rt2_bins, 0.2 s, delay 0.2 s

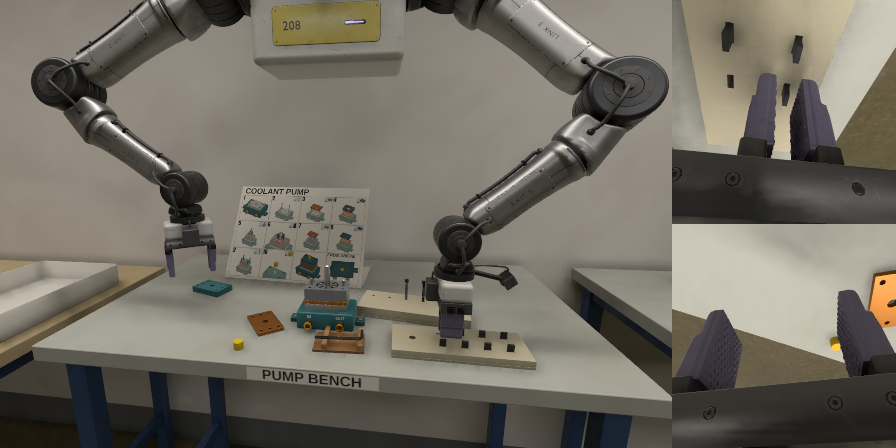R 119 -301 990, 0 0 -100, -57 82 0, 72. L 190 245 913, 0 0 -100, 100 -4 0, 15. Base. Camera 817 111 1240, -97 -13 -21, -13 99 -1

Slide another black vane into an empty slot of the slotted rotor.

0 128 128 128 128 128 128 60 129 128 124 128 128 128 215 128 128 128
